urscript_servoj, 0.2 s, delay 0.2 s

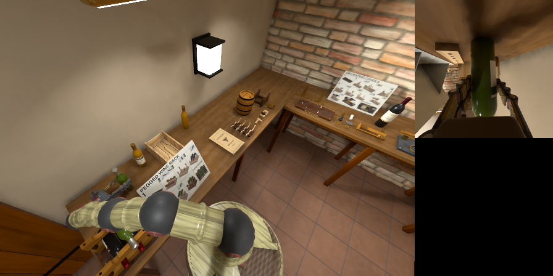R joints -32 70 41 22 -66 93 -43, 714 130 926, 22 -94 -26, 97 22 0, 57. Torso joints 375. Base. Camera 33 139 1863, 42 -50 -76, -76 -65 1
servoj([-0.5591, 1.2287, 0.7212, 0.3876, -1.1540, 1.6190, -0.7475])
rq_move(144)
set_torso([0.375])
set_base([0.000, 0.000, 0.0000])

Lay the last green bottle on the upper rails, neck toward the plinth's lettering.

servoj([-0.5667, 1.0487, 0.7845, 0.4568, -1.0759, 1.6357, -0.6811])
rq_move(162)
set_base([0.000, 0.000, -0.0005])
